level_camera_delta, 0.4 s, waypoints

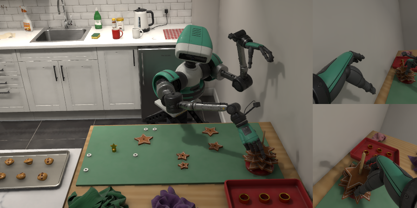R 447 971 1290, 44 90 5, 13 -1 -99, 65, tips 15 -8 124, 15 102 125, 6 43 72, -10 42 62, -21 40 56. L 516 703 1674, 9 77 -63, -64 53 56, 96, tips 15 12 123, 21 -106 124, 4 -106 125, -12 -107 122, -28 -104 102. Base. Camera 1093, -1 49 87, 100 3 0

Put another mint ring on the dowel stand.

R499496500500500500506t500496499i500503499m500501502r500500502l500499503 L499500500t500500500 B500500500
